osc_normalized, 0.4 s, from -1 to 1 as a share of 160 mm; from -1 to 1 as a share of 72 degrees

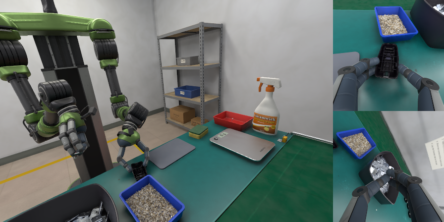R 636 -79 172, 91 -10 -39, 32 -42 85, 0, tips 0 -5 145, 12 4 147, -12 5 147. L 634 80 24, 73 -16 -67, -21 -98 0, 39, tips 0 27 145, 12 -27 146, -12 -31 146. Camera 1085 -80 390, -77 55 -33, 60 79 -9

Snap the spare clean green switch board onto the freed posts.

[0.055, 0.153, 0.172, -0.201, -0.089, 0.207, 1.00, 0.000, 0.000, 0.000, 0.000, 0.000, 0.000, 0.000, 0.000, 0.000, 0.000, 0.000, 0.000, 0.000, 0.000, 0.000, 0.62, 0.000, 0.000, 0.000, 0.000, 0.000, 0.000, 0.000, 0.000, 0.000]
